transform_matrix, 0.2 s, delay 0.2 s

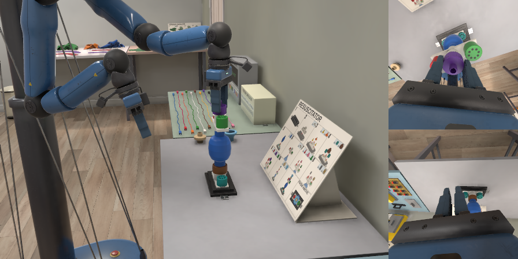R 356 -289 232, 33 -9 -94, -24 96 -17, 12. L 579 -178 279, 0 1 -100, -41 -91 0, 43. Base. Camera 570 -1389 623, -6 94 -33, 100 5 -3
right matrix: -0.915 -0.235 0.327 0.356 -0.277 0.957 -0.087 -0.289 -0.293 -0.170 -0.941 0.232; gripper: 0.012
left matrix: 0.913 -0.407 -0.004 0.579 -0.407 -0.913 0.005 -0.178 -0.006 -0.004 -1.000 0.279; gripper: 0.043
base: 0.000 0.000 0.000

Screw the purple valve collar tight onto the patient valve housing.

left matrix: 0.913 -0.407 -0.004 0.579 -0.407 -0.913 0.006 -0.178 -0.006 -0.004 -1.000 0.280; gripper: 0.056
